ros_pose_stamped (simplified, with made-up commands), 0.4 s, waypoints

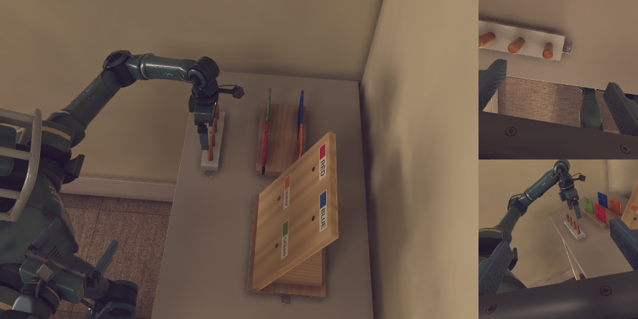R 257 -107 410, 26 96 -14, 96 -27 -5, 110. L 429 389 171, 4 -2 -100, -5 -100 2, 110. Base. Camera 572 -624 1342, -3 62 -79, 100 8 2
right_pose: {position: {x: 0.2566, y: -0.1067, z: 0.4095}, orientation: {x: -0.611, y: -0.443, z: -0.510, w: 0.412}}
right_gripper: {position: 0.1100}
left_pose: {position: {x: 0.4293, y: 0.3894, z: 0.1707}, orientation: {x: 0.999, y: -0.025, z: 0.021, w: 0.009}}
left_gripper: {position: 0.1100}
base: {forward: 0.0000, left: 0.0000, turn_left: 0.000}

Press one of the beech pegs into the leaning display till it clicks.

right_pose: {position: {x: 0.2566, y: -0.1067, z: 0.4094}, orientation: {x: -0.611, y: -0.443, z: -0.510, w: 0.412}}
left_pose: {position: {x: 0.4236, y: 0.4029, z: 0.1702}, orientation: {x: 1.000, y: 0.001, z: 0.003, w: 0.001}}
base: {forward: -0.0001, left: 0.0001, turn_left: 0.000}
